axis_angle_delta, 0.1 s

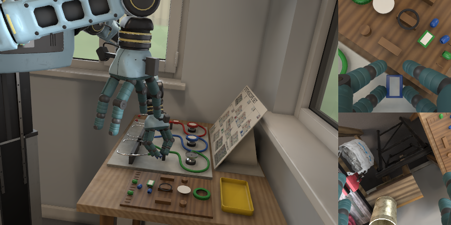R 535 -68 334, 0 0 -100, 0 100 0, 112, tips 19 -66 131, 19 66 131, -19 66 131, -19 -66 131. L 384 284 77, 36 -20 -91, -48 -88 0, 18, tips 19 17 131, 19 -17 131, -19 -18 131, -19 18 131. Base. Camera 868 -474 522, -49 81 -31, 83 54 9

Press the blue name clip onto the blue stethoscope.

right position: 0.0 0.0 0.0; rotation: -0.10 -0.99 -0.03 0.1
left position: -1.8 5.4 0.5; rotation: 0.02 0.00 1.00 12.5; gripper: 1.8; thumb: 0.0 0.0 0.0; index: 0.0 0.0 0.0; middle: 0.0 0.3 -0.1; ring: 0.0 -0.3 -0.1
base: 0.0 0.0 0.0
